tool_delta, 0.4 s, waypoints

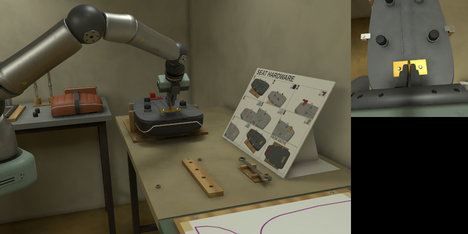R -28 269 1291, -13 85 50, 97 0 26, 5. Base. Camera 418, -1 25 97, 100 4 0

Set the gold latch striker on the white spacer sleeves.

R499500503500499500515 B500500500
